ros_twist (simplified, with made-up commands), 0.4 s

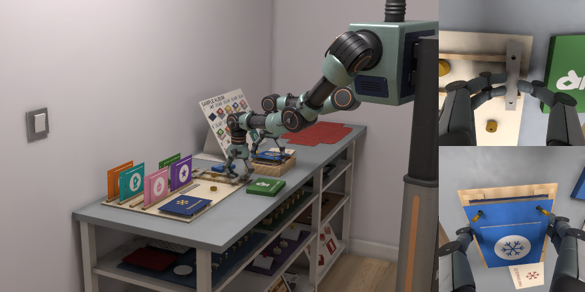R 616 -92 63, 6 0 -100, 97 22 6, 117, tips 0 -69 145, 12 65 147, -12 65 147. L 595 128 25, 1 -2 -100, -97 -24 -1, 14, tips 0 16 130, 12 -15 131, -12 -15 131. Base. Camera -763 1768 741, 64 -72 -26, -75 -66 0

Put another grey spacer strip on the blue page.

right_twist: {linear: {x: -0.001, y: -0.009, z: 0.036}, angular: {x: 0.00, y: 0.00, z: 0.00}}
right_gripper: {position: 0.126}
right_thumb: {thumb_x: 0.000, thumb_y: -0.025, thumb_z: -0.006}
right_index: {index_x: 0.000, index_y: 0.027, index_z: -0.005}
right_middle: {middle_x: 0.000, middle_y: 0.027, middle_z: -0.005}
left_twist: {linear: {x: 0.003, y: 0.000, z: 0.096}, angular: {x: 0.00, y: 0.00, z: -0.23}}
left_gripper: {position: 0.000}
left_thumb: {thumb_x: 0.000, thumb_y: -0.003, thumb_z: -0.001}
left_index: {index_x: 0.000, index_y: 0.003, index_z: 0.000}
left_middle: {middle_x: 0.000, middle_y: 0.000, middle_z: 0.000}
cmd_vel: {linear: {x: 0.000, y: 0.000}, angular: {z: 0.000}}
